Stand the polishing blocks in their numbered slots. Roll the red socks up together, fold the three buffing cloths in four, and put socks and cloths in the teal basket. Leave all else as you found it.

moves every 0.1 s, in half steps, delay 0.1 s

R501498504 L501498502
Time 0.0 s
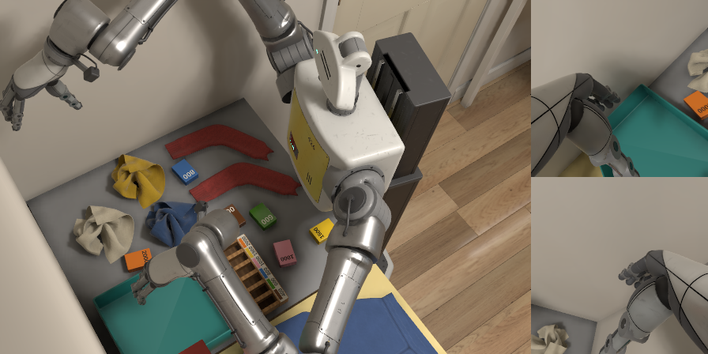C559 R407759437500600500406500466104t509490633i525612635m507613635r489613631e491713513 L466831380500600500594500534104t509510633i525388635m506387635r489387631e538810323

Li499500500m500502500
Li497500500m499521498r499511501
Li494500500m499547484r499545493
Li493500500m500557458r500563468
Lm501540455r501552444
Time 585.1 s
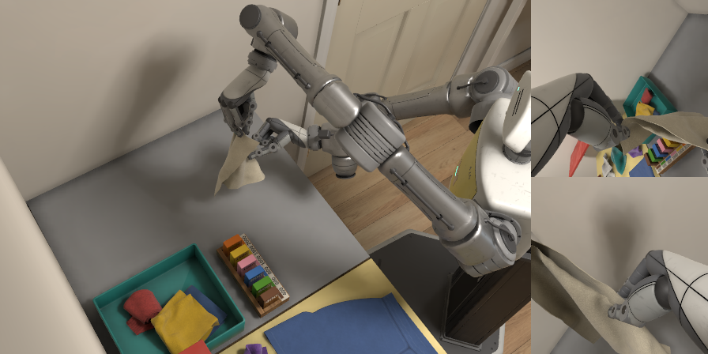C559 R511828465422535449443491582000t517541635i518557636m507549568r489547560e598868529 L505790454519587455586508551000t518455633i518442634m507451567r489454560e564740416

R501504485490508508500t502521492e504512480 L496498501494490500500t501487495
R499508479484512510500t502521492e504516469 L495498504492488501500t501487495
R497508480484512508500t502521492e505518465 L495498504492490501500t501487495
R499506479485510507500t502521492 L499498503494490500500t501487495
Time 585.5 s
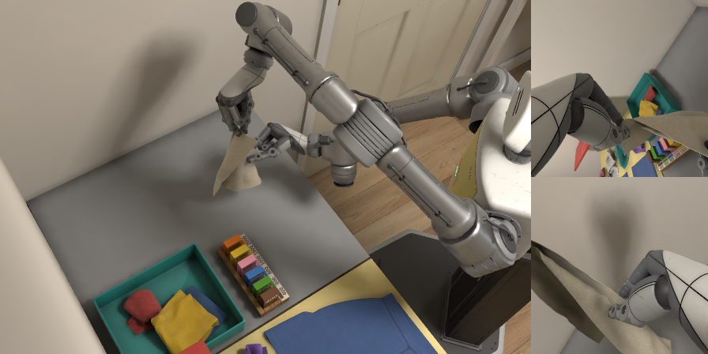C559 R510829463417528452448495585000t517541635i518557636m507549568r489547560e598870525 L504790454521586453582510556000t518455633i518442634m507451567r489454560e564742420

R500504481487510506500t502521492 L501498502494490500500t501487495
R500502487491508505500t502518494i503482493m500500501r500499501 Lt501487495
Rt501510497i501491497m500499506r500498505 L502498499498498501500t501487495
R502498499t500501499i499501499m500498509r499500507 Lt501487495
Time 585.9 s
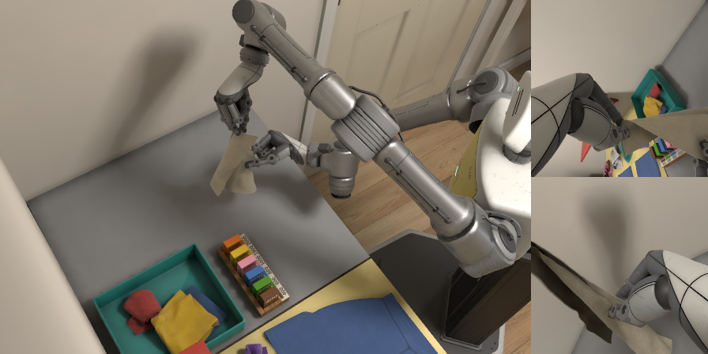C559 R509830460413521455454500589000t517541635i519557636m507549568r489546561e599873518 L503789455524584451579512560000t518455633i518442634m507451567r489454560e564745425

Rt500498499i498504499m500500507r500498509 Lt501487495
Ri499504499m499500506 Lt501487495
Ri499504499m499500504 Lt501487495
Ri500501500m500500502 Lt501487495
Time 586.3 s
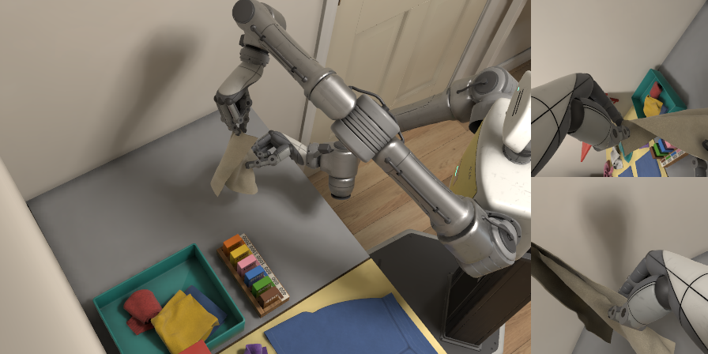C559 R509830460413521455454500589000t517540634i517561635m507547578r489544571e599873518 L503789455524584451579512560000t518455633i518442634m507451567r489454560e564745425

Rt500498500i500502500m500500501 Lt501487495
Rt500498500i500502501 Lt501487495
Lt501487495
Rt499496500i499504500 Lt501487495
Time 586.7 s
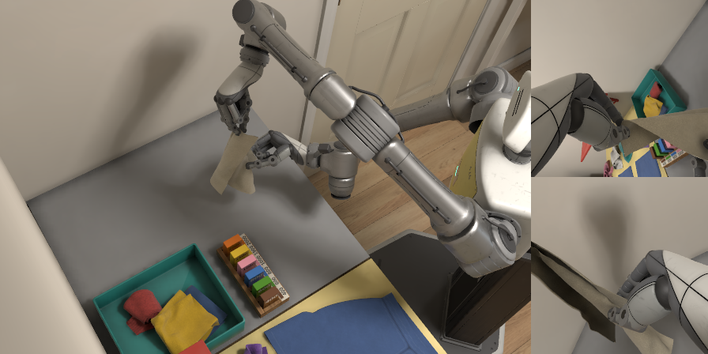C559 R509830460413521455454500589001t516538634i517563635m507547580r489544571e599873518 L503789455524584451579512560000t518455633i518442634m507451567r489454560e564745425

L502498499t501487495
Lt501487495
Lt501487495
Rt500497500i500504500 Lt501487495
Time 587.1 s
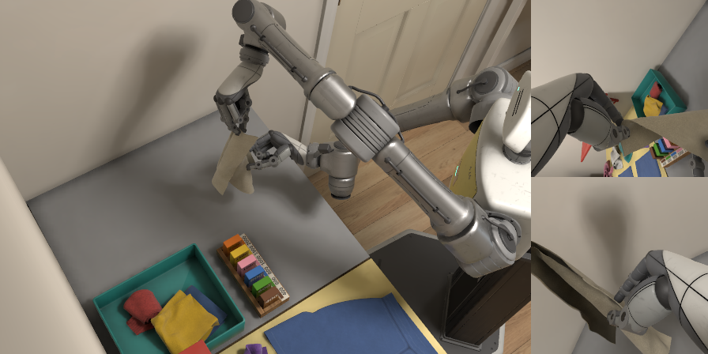C559 R509830460413521455454500589006t516534634i517566635m507548580r489544571e599873518 L503789455524584451579512560000t518455633i518442634m507451567r489454560e564745425

Lt501487495
Lt501487495
Lt501487495
R507498502t500499500 Lt501487495
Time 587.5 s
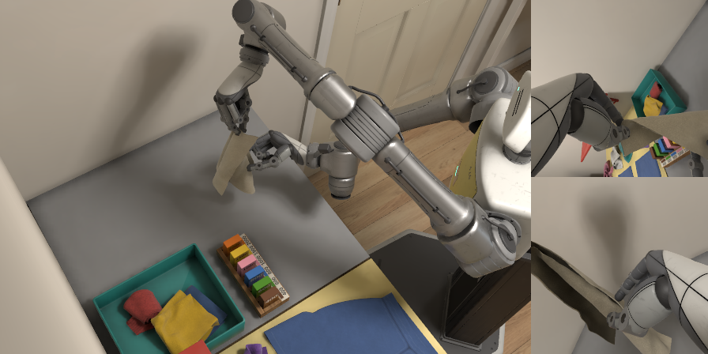C559 R509830460413521455454500589011t515532634i517569635m507548580r489544571e599873518 L503789455524584451579512560000t518455633i518442634m507451567r489454560e564745425

R513496508500498500500i499501500 Lt501487495
R522494514502498499500t499498500i499502500 Lt501487495
R527492518501498497500t500499500 Lt501487495
R534492525501498497500t500497500i500504500e511504526 Lt501487495
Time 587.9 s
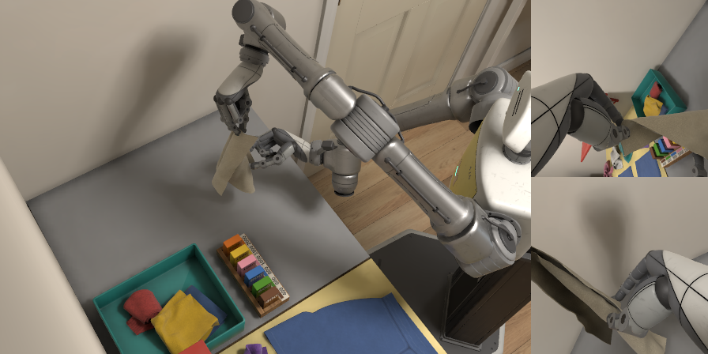C559 R512829462414522454453500588012t515530634i516570635m507548580r489544571e600874520 L503789455524584451579512560000t518455633i518442634m507451567r489454560e564745425

R539492529501496497500t500499500i500501500e513504533 Lt501487495
R542490532503496497500t500496500i500504500e517504537 Lt501487495
R546488535503496497500t500499500i500501500e520504533 Lt501487495
R546488535503496497500t499496500i499505500e520504533 Lt501487495
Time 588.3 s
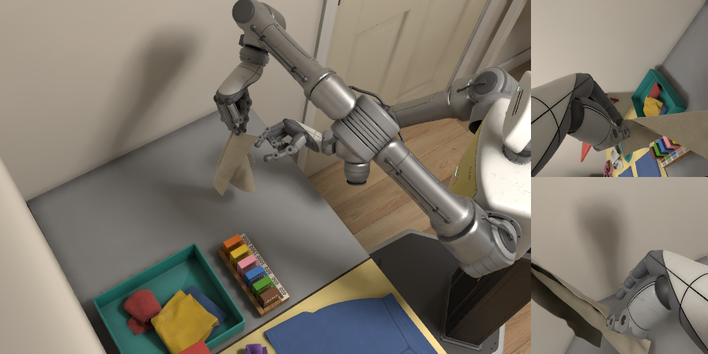C559 R520828468416524452451500587017t515528634i517573635m507548580r489544571e603875525 L503789455524584451579512560000t518455633i518442634m507451567r489454560e564745425

R545490533503496495500t500499500i500501500e519506532 Lt501487495
R542490530t500496500i500504500e518504528 Lt501487495
R539490527501496497500t500496500i500504500e517502526 Lt501487495
R527494518e513502521 Lt501487495
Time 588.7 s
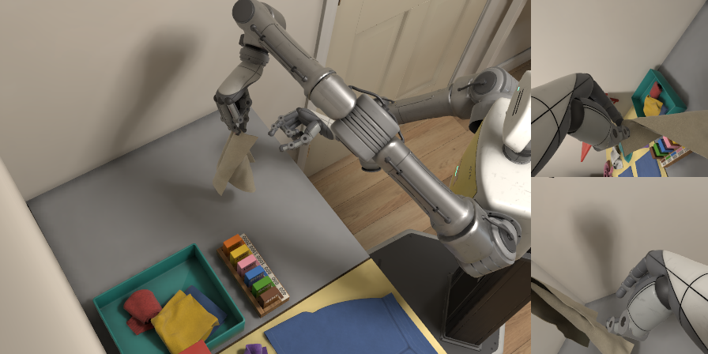C559 R529826475417527450448500586021t514525634i517577635m507547580r489544571e607876532 L503789455524584451579512560000t518455633i518442634m507451567r489454560e564745425

R513496508 Lt501487495
Lt501487495
Lt501487495
Lt501487495
